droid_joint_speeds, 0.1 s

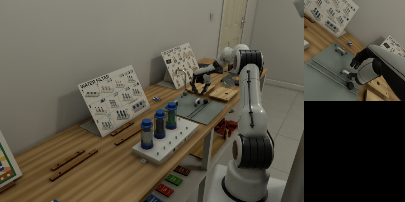R joints 74 39 68 22 71 -101, 389 -639 889, 6 0 -100, 98 -18 6, 25, tips 21 43 177, 34 89 178, 9 89 178, -14 57 94, -30 55 85. Torso joints 386. Base. Camera 121 780 1517, 35 -83 -44, -92 -38 0

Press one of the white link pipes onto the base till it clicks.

[0.01, 0.12, 0.00, 0.08, -0.10, -0.07, 0.82, 0.000, 0.000, 0.000, 0.000, 0.000, 0.000, 0.000, 0.000, 0.000, 0.000, 0.000, 0.000, 0.000, 0.000, 0.000, 0.000, 0.000, 0.000, 0.00]
